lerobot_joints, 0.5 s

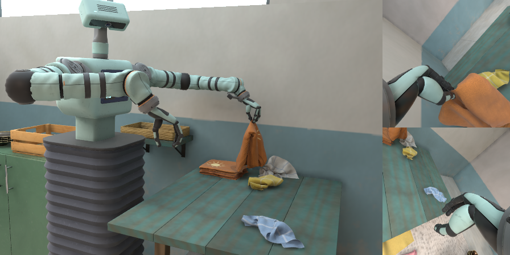R joints 43 80 -38 116 95 -67 35, 460 -277 1101, 0 0 -100, 86 50 0, 31, tips 13 17 104, 18 61 105, 4 61 105. L joints 36 81 -33 84 95 -56 23, 535 486 1082, 8 -1 -100, -100 5 -8, 0, tips 12 -28 104, 18 -39 104, 3 -39 106. Torso joints 361. Base. Camera 945 -1202 1324, -40 90 -16, 91 41 3
{"right_j1.pos": 43.3, "right_j2.pos": 79.6, "right_j3.pos": -38.2, "right_j4.pos": 115.7, "right_j5.pos": 95.2, "right_j6.pos": -66.6, "right_j7.pos": 34.8, "right_grip.pos": 39, "right_thumb_x.pos": 12.8, "right_thumb_y.pos": 17.4, "right_thumb_z.pos": 104.3, "right_index_x.pos": 17.6, "right_index_y.pos": 61.1, "right_index_z.pos": 105.4, "right_middle_x.pos": 3.6, "right_middle_y.pos": 61.4, "right_middle_z.pos": 105.2, "left_j1.pos": 36.1, "left_j2.pos": 80.6, "left_j3.pos": -32.9, "left_j4.pos": 83.9, "left_j5.pos": 94.7, "left_j6.pos": -56.0, "left_j7.pos": 22.9, "left_grip.pos": 0, "left_thumb_x.pos": 12.2, "left_thumb_y.pos": -27.6, "left_thumb_z.pos": 104.4, "left_index_x.pos": 17.8, "left_index_y.pos": -39.1, "left_index_z.pos": 104.5, "left_middle_x.pos": 2.8, "left_middle_y.pos": -39.0, "left_middle_z.pos": 106.0, "t1.pos": 360.7, "forward.pos": 0.0, "left.pos": 0.0, "turn_left.pos": 0.0}

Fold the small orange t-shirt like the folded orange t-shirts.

{"right_j1.pos": 43.3, "right_j2.pos": 79.6, "right_j3.pos": -38.2, "right_j4.pos": 115.7, "right_j5.pos": 95.2, "right_j6.pos": -66.6, "right_j7.pos": 34.8, "right_grip.pos": 39, "right_thumb_x.pos": 12.7, "right_thumb_y.pos": 17.5, "right_thumb_z.pos": 104.3, "right_index_x.pos": 17.5, "right_index_y.pos": 60.9, "right_index_z.pos": 105.4, "right_middle_x.pos": 3.8, "right_middle_y.pos": 61.9, "right_middle_z.pos": 105.8, "left_j1.pos": 35.9, "left_j2.pos": 80.9, "left_j3.pos": -33.2, "left_j4.pos": 83.6, "left_j5.pos": 92.2, "left_j6.pos": -55.1, "left_j7.pos": 26.3, "left_grip.pos": 0, "left_thumb_x.pos": 17.8, "left_thumb_y.pos": -66.4, "left_thumb_z.pos": 82.1, "left_index_x.pos": 13.6, "left_index_y.pos": -14.0, "left_index_z.pos": 88.4, "left_middle_x.pos": 5.3, "left_middle_y.pos": -25.5, "left_middle_z.pos": 97.0, "t1.pos": 360.7, "forward.pos": 0.0, "left.pos": -0.1, "turn_left.pos": 0.0}
